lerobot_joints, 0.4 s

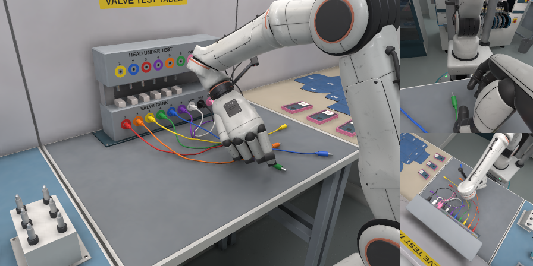R joints -4 23 94 -59 139 164, 437 -48 888, -20 -46 -87, -92 40 0, 26, tips 23 34 155, 24 99 156, 9 62 106, -14 57 94, -30 55 85. Torso joints 357. Base. Camera -83 460 1312, 77 -45 -45, -50 -87 1
{"j1.pos": -3.5, "j2.pos": 23.1, "j3.pos": 94.2, "j4.pos": -58.7, "j5.pos": 139.5, "j6.pos": 163.9, "grip.pos": 19, "thumb_x.pos": 23.4, "thumb_y.pos": 33.5, "thumb_z.pos": 154.8, "index_x.pos": 23.6, "index_y.pos": 99.2, "index_z.pos": 156.5, "middle_x.pos": 9.3, "middle_y.pos": 61.6, "middle_z.pos": 105.9, "ring_x.pos": -14.0, "ring_y.pos": 56.9, "ring_z.pos": 93.8, "little_x.pos": -30.0, "little_y.pos": 55.4, "little_z.pos": 84.7, "t1.pos": 357.3, "forward.pos": 0.0, "left.pos": 0.0, "turn_left.pos": 0.0}

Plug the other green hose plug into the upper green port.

{"j1.pos": -2.9, "j2.pos": 22.9, "j3.pos": 95.1, "j4.pos": -58.1, "j5.pos": 138.1, "j6.pos": 164.4, "grip.pos": 19, "thumb_x.pos": 23.4, "thumb_y.pos": 33.2, "thumb_z.pos": 154.8, "index_x.pos": 23.8, "index_y.pos": 99.3, "index_z.pos": 156.4, "middle_x.pos": 9.2, "middle_y.pos": 61.6, "middle_z.pos": 106.0, "ring_x.pos": -14.1, "ring_y.pos": 56.9, "ring_z.pos": 94.0, "little_x.pos": -30.4, "little_y.pos": 55.4, "little_z.pos": 84.4, "t1.pos": 357.3, "forward.pos": 0.2, "left.pos": 0.1, "turn_left.pos": 0.0}
